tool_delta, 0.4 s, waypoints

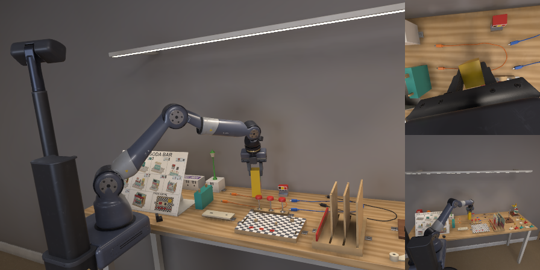R 200 462 1445, 7 95 30, 97 1 -26, 40. Base. Camera 618, -2 18 98, 100 10 0

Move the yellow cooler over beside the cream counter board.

R479418480500500500497 B500500500
